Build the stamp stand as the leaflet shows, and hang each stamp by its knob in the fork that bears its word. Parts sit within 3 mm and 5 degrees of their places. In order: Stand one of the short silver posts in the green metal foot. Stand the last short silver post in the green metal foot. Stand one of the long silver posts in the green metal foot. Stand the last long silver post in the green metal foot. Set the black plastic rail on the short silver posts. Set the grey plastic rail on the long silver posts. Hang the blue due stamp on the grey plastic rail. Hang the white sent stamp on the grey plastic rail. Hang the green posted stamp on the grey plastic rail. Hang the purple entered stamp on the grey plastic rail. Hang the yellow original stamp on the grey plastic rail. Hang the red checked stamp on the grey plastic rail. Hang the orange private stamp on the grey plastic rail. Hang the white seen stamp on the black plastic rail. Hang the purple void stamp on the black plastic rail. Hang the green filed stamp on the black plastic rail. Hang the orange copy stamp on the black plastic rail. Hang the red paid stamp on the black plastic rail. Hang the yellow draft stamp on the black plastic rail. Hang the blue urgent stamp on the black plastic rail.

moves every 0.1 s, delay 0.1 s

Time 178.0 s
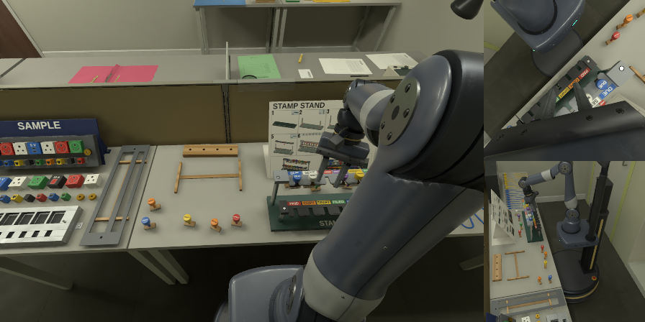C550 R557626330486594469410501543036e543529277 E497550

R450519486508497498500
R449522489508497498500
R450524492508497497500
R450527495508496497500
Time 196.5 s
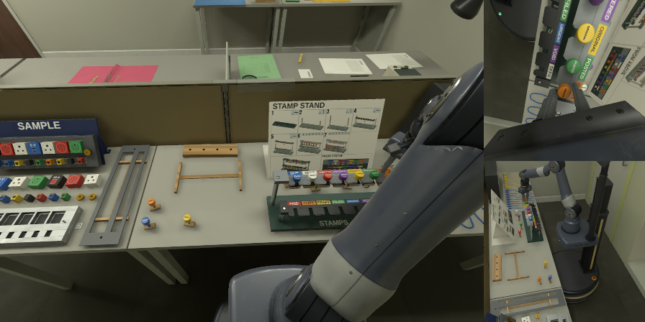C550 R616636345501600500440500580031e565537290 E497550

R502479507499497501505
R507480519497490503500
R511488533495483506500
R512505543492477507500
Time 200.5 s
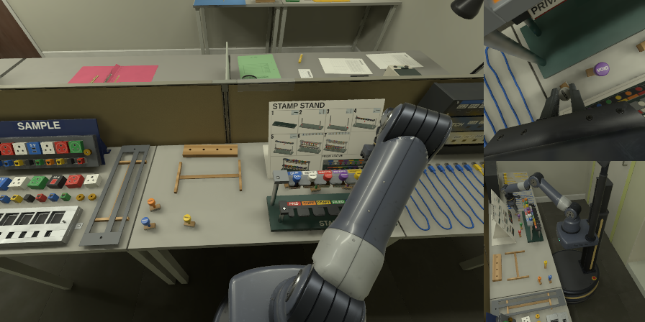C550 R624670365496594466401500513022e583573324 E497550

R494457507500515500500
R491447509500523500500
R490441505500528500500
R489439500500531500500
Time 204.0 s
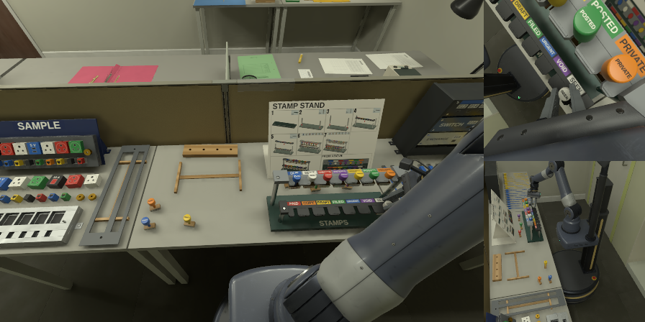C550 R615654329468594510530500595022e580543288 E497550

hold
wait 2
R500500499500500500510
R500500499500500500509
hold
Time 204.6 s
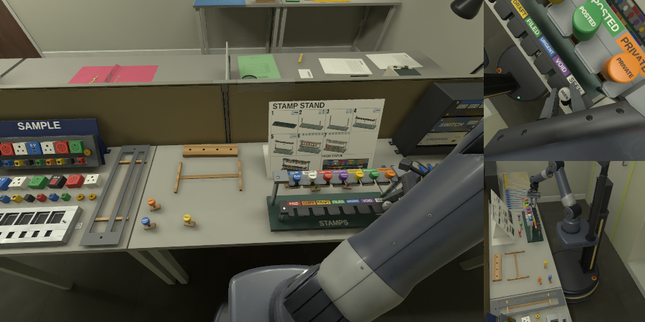C550 R615655329468594510530500595031e580543288 E497550

R499499500
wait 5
R500500500
hold
hold
R499500500
hold
R499498500
R499488499500498500500
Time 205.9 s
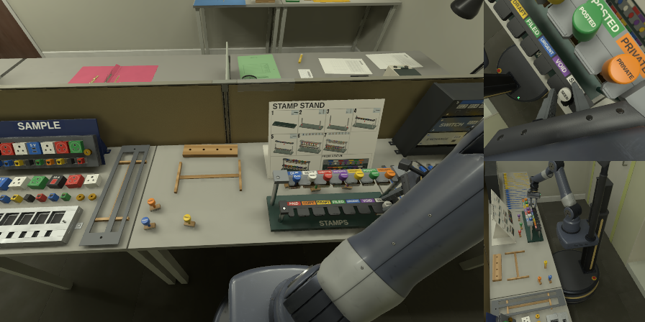C550 R615655329468594510530500595031e580543288 E497550

R498476497500495500505
R494463494500486501500
R491453493500476501500
R490452498500470501500
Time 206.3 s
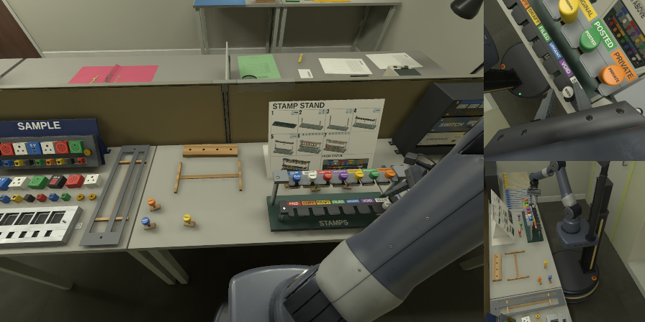C550 R613645328467594507519500598036e575540285 E497550

R489456507500467502500
R489465520499466502500
R489475532499467502500
R491489543499469502500
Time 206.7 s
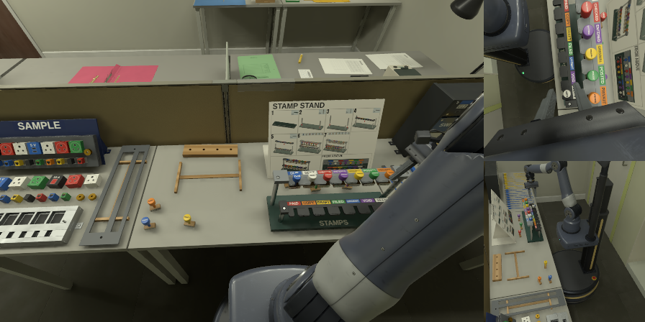C550 R609626331466594490471500596036e569537287 E497550

R492500550499471502500
R493511552499472501500
R494519549499471501500
R495529540499469501500
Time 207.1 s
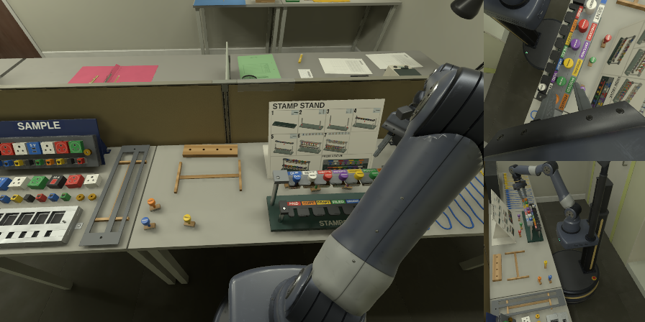C550 R606625352473593474432501573036e571546303 E497550

R497538528499468501500
R498546514499467501500
R500550502500468501500
R500550493500471500500
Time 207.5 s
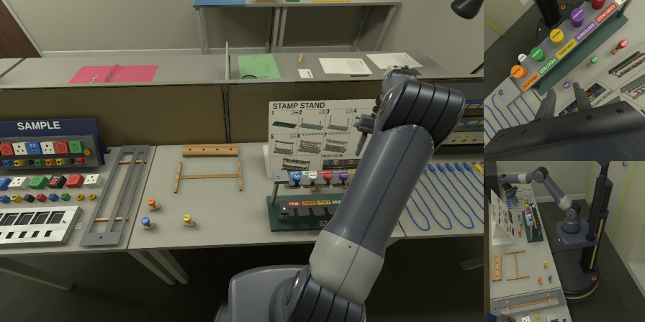C550 R604641365487591461405501533036e571558319 E497550

R501544488499477500500
R501532491500485500500
R501520495500493500500
R500509497
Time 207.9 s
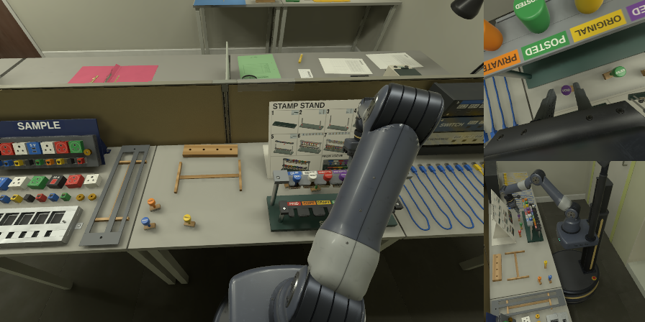C550 R605661362502591458400500496036e570563323 E497550

hold
R500499499
hold
hold
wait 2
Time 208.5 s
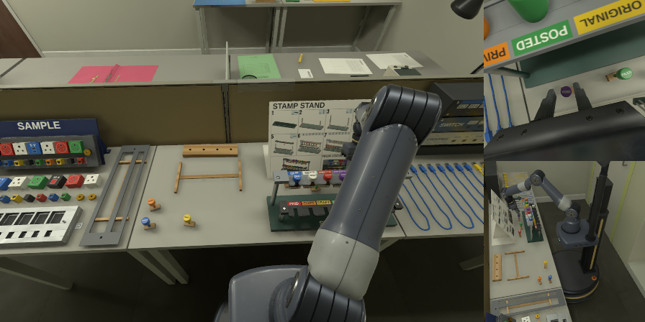C550 R605663361502591458400500496036e570563323 E497550

R500499499
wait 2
R500507499
R500515500
R500516500
R499512500
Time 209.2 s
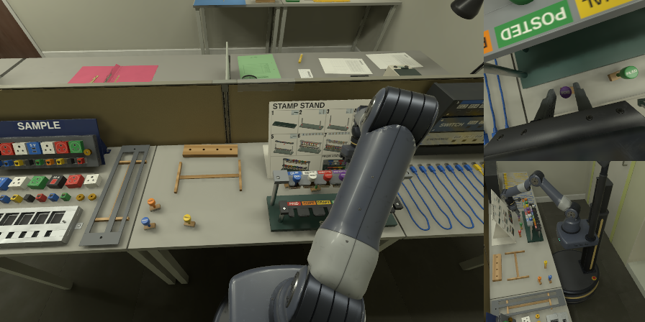C550 R605668361502591458400500496036e571565325 E497550

R499507499
hold
hold
R500499499501500500464
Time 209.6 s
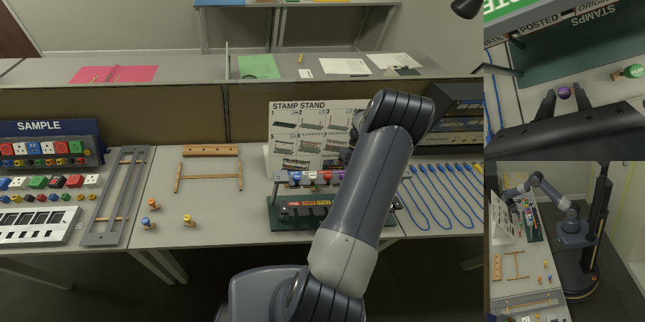C550 R605670361502591458400500496036e571566326 E497550

hold
hold
hold
hold
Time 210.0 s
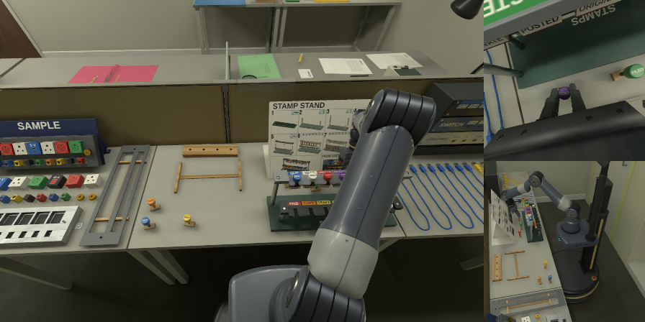C550 R605670361502591458400500496022e571566325 E497550

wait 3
R500487501500503500500
R499473504500509500500
R497459507500519500500
R496450509500529500500
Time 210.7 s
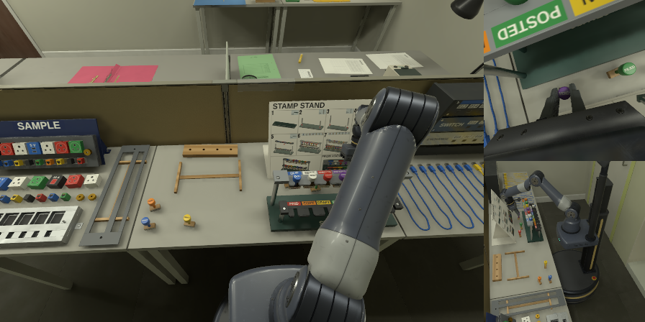C550 R605664362499591458400500502022e571564324 E497550

R496445509500534500500
R495446505500535500500
R495449501500535500500
R496453497500535501500
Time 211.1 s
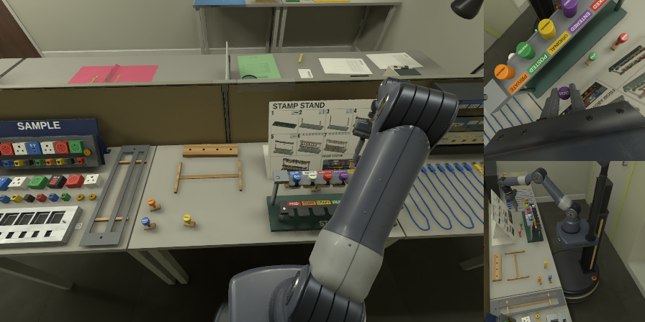C550 R603638366478591465416501554022e573557317 E497550

R496456491500536501500
R496460485500536500500
R496464479500536500500
R497470472500535500500
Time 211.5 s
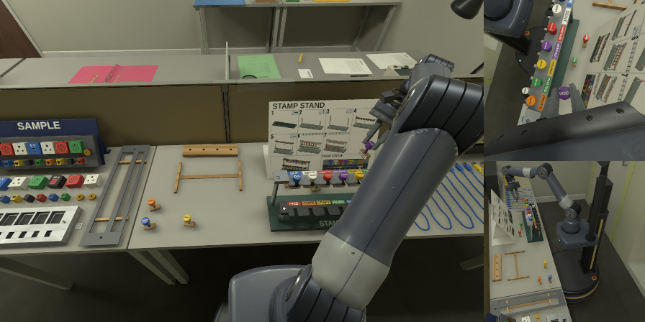C550 R601620362463591482456500590022e572547304 E497550

R497476463500535500500
R498482455500535500500
R499491449500534501500
R499500447499534501500
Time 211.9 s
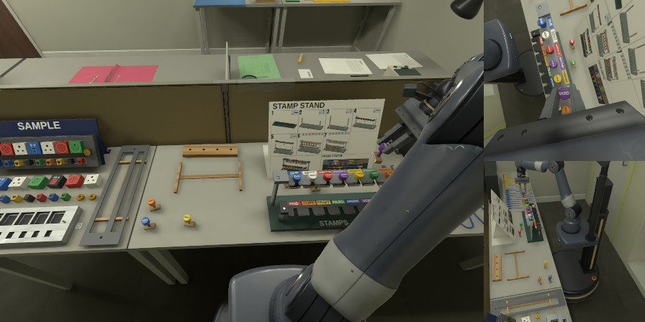C550 R600611347459591502503499600022e566537288 E497550

R500511451499534500500
R501521458499534499500
R503532468499534500500
R504542475500535500500
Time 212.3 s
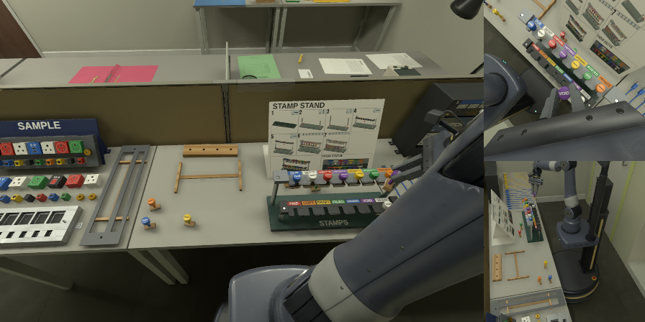C550 R600617325467591525558499581022e553529269 E497550

R506550483500535499500
R506554490499533499500
R506553496499528500500
R506546500500523499500
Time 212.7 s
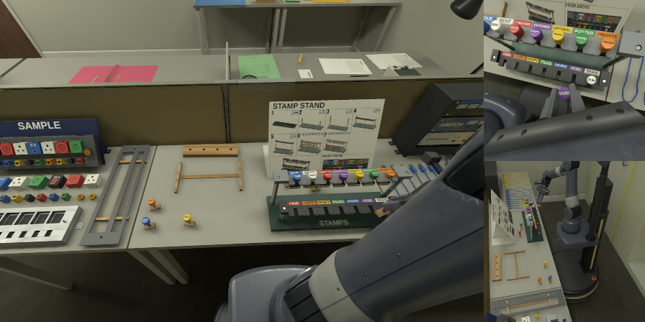C550 R602637318481591537589500546022e555529268 E497550

R504532504500516499500
R502518506500509499500
R500507504
hold
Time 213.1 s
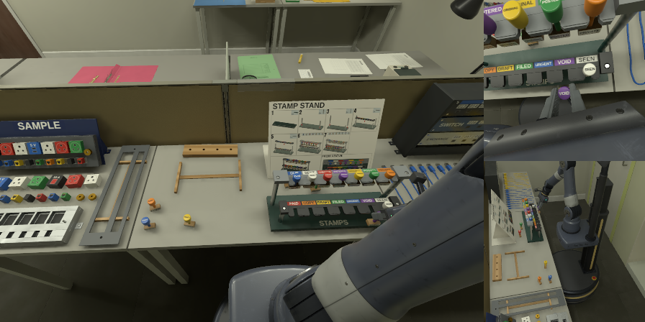C550 R604652319492591541597499522022e562532272 E497550

R500499500
hold
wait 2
R500500501
hold
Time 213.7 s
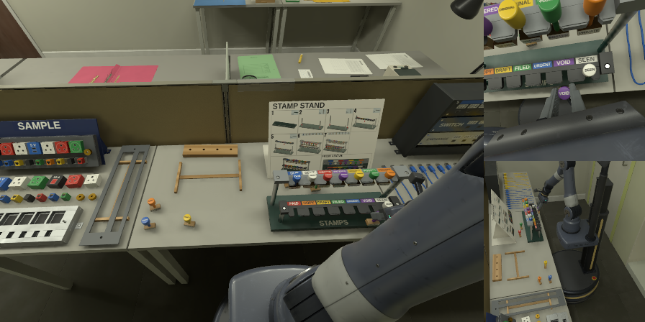C550 R604652320492591541597499522022e562532272 E497550

R500500501
hold
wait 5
R500500508
R500501516
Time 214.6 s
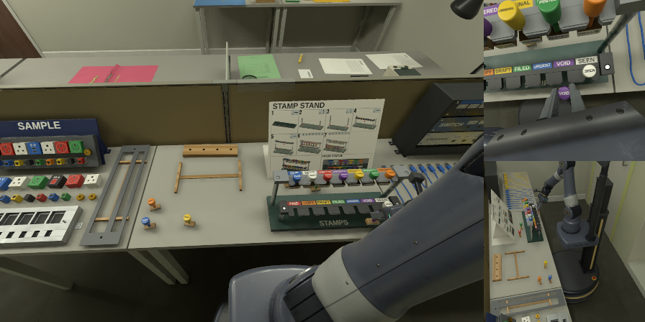C550 R604652320492591541597499522022e563532273 E497550

R499501519
R498501518
R499504512
R500506505
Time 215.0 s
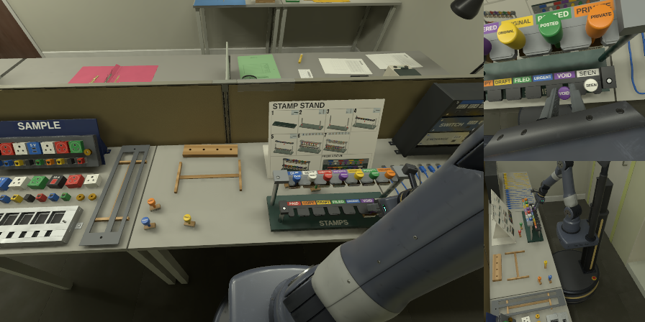C550 R604653328492591541597499522022e564533276 E497550

hold
hold
R500500500
hold
R499500500500500500510
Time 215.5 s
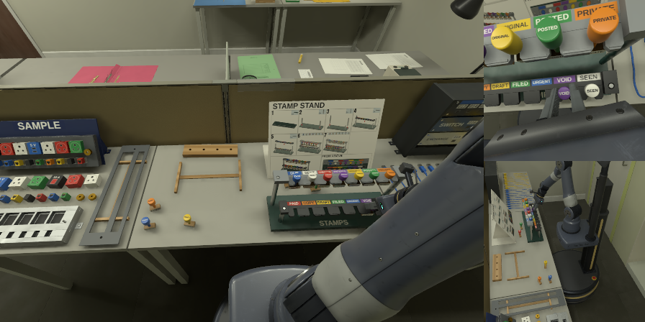C550 R604654329492591541597499522022e565534278 E497550

R499500500500500500509
hold
hold
hold
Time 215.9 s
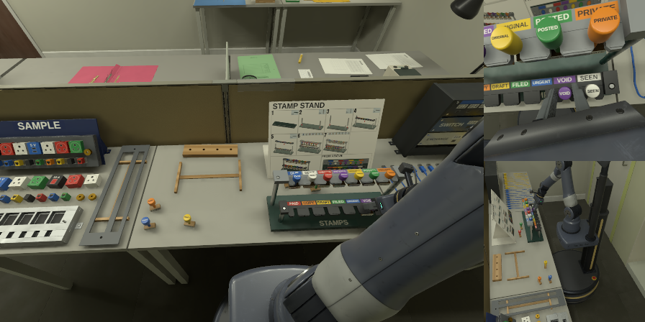C550 R604655329492591541597499522031e565534278 E497550

hold
R500487499500497500500
R499473497500493500505
R496461494500482500500
R494454492500471500500
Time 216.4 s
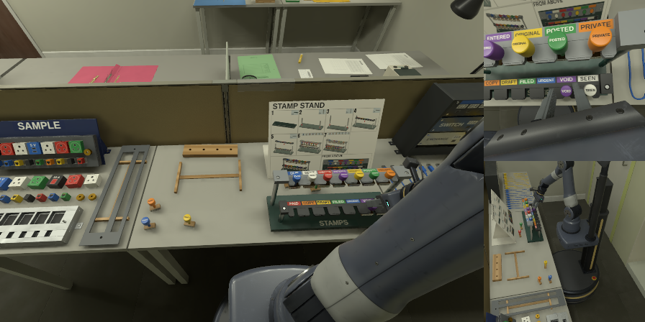C550 R603647328488591540595499531036e562532275 E497550

R493454493500466500500
R491458497500465500500
R489463501500464500500
R488469505499464501500
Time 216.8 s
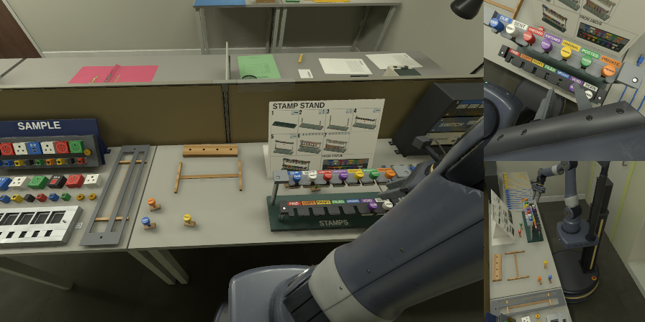C550 R600627326471591529568498573036e556530271 E497550

R488475510499464501500
R487481514500464501500
R485488518500464501500
R485494523500464500500
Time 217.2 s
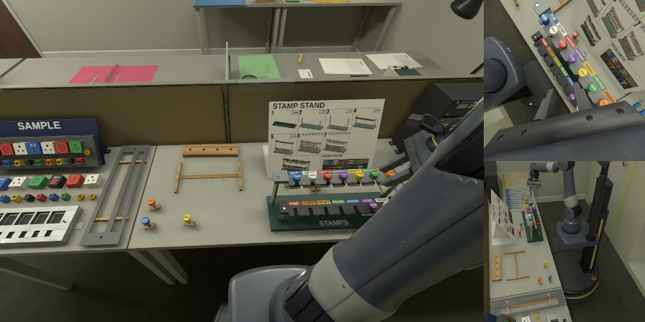C550 R594617331460591508519500598036e557531275 E497550

R484500528500465500500
R483506531500465501500
R482512536500465501500
R481517539500465500500
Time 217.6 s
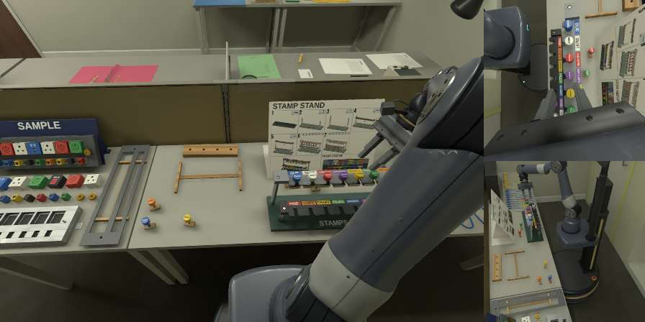C550 R587618344461591485465500594036e560535288 E497550

R482521536501465500500
R484524532501466500500
R486526527500466500500
R487528522500465500500
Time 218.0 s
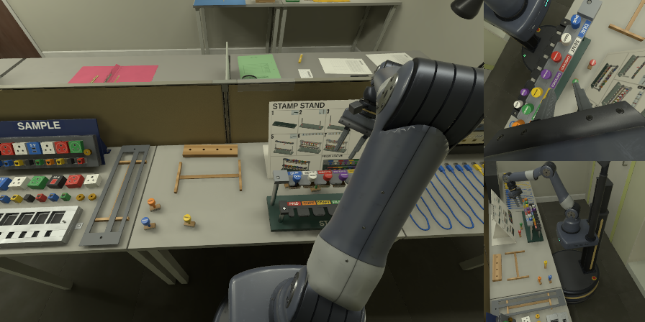C550 R580628360474591467422500563036e560543305 E497550

R489531515500464500500
R491533509501464500500
R493535501501465500500
R495536494500466500500
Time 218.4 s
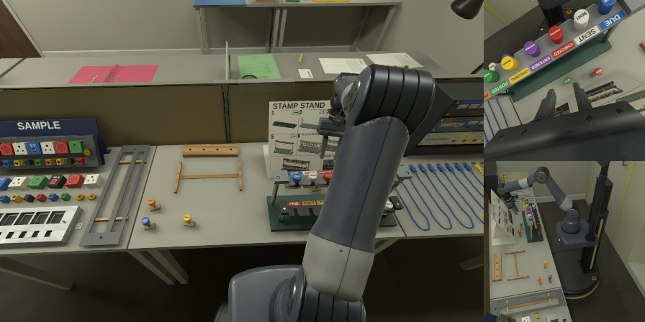C550 R575643366495591458401501512036e556551317 E497550

R497537488500468500500
R498535485501472500500
R499528487501480500500
R500519493500491500500
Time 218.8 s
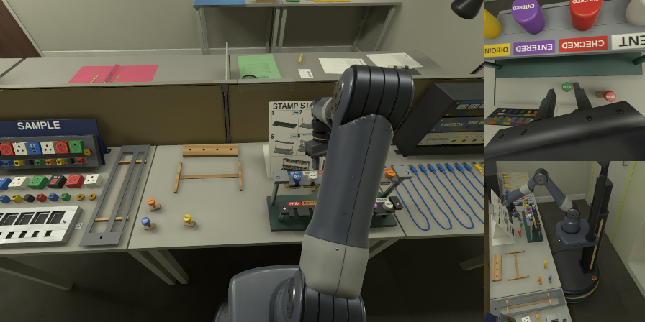C550 R574660361515591461407501464036e550552320 E497550

R501510497500497500500
hold
R500499499
hold
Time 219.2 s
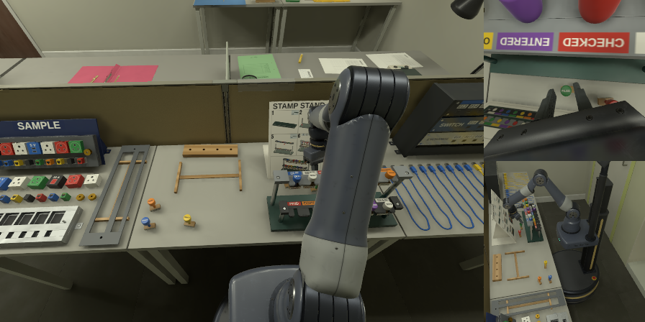C550 R574663360517591461408500461036e550553321 E497550

R500501499
R500507499
R501514499
R501515499
R500513499
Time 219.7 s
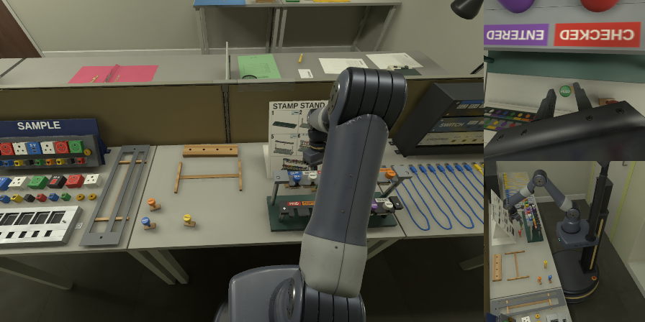C550 R574667360517591461408500462036e551555323 E497550

R500507499
hold
hold
R500499499500500500464
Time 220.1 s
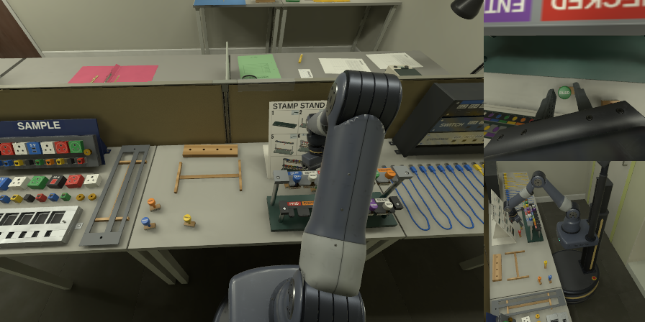C550 R574670360517591461408501462036e551556324 E497550

hold
hold
hold
hold
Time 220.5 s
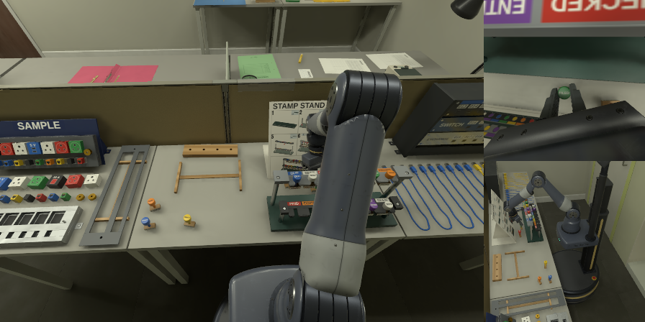C550 R574670360517591461408500462023e551556324 E497550

hold
R500488502500504500500
R499475504500509500500
R498462508500519500500
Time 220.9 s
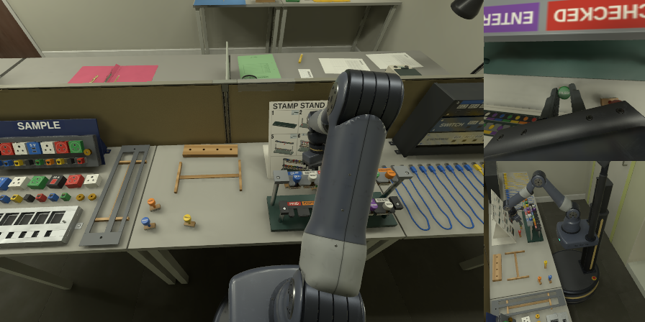C550 R574666361515591461406501466022e551555324 E497550

R497455512500529500500
R497452512500534500500
R496453509500535501500
R497454504500535501500
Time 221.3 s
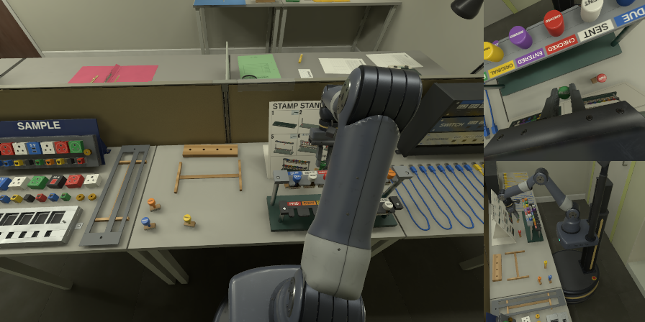C550 R572644366494591459401500516022e554551318 E497550

R497457501500535500500
R498460497500535500500
R499462492500535500500
R499466486500534500500
